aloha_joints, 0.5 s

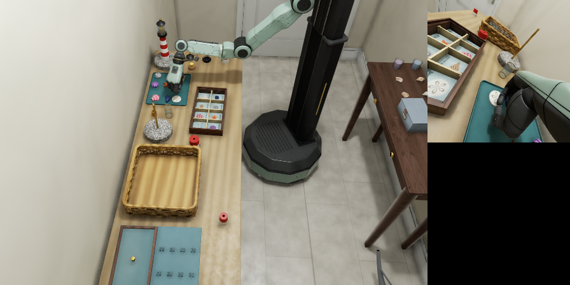R joints 19 37 62 34 -86 -68, 729 -99 37, 0 0 -100, 64 76 0, 0, tips 22 44 129, 25 66 131, 8 52 83, -13 49 74. Torso joints 633. Base. Camera 1041 1440 1522, -20 -59 -79, -94 33 0
[0.337, 0.654, 1.081, 0.596, -1.492, -1.181, 0.00, 0.022, 0.044, 0.129, 0.025, 0.066, 0.131, 0.008, 0.052, 0.083, -0.013, 0.049, 0.074, 0.633, 0.000, 0.000, 0.000]

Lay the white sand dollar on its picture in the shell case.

[0.341, 0.664, 1.036, 0.597, -1.466, -1.204, 0.29, 0.021, 0.020, 0.133, 0.021, 0.092, 0.134, 0.008, 0.052, 0.089, -0.013, 0.048, 0.080, 0.633, 0.000, 0.000, 0.000]
